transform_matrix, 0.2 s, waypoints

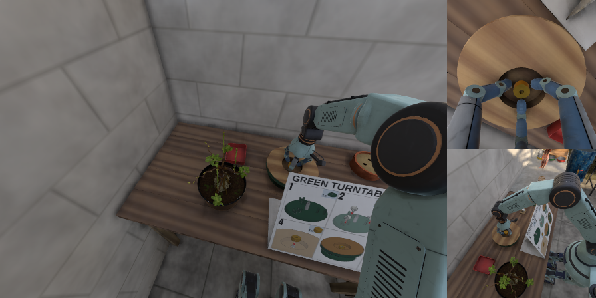R 524 43 82, 0 0 -100, -19 98 0, 39, tips 0 -27 147, 24 13 147, -24 14 147. Base. Camera 52 231 644, 64 17 -75, 26 -96 0
matrix: -0.982 -0.191 0.004 0.524 -0.191 0.982 0.000 0.043 -0.004 -0.001 -1.000 0.082; gripper: 0.039; thumb: 0.000 -0.027 0.147; index: 0.024 0.013 0.147; middle: -0.024 0.014 0.147
base: 0.000 0.000 0.000

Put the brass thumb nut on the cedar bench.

matrix: -0.957 0.288 0.003 0.524 0.288 0.957 -0.003 0.043 -0.004 -0.002 -1.000 0.083; gripper: 0.030; thumb: 0.000 -0.022 0.147; index: 0.020 0.011 0.147; middle: -0.020 0.011 0.147
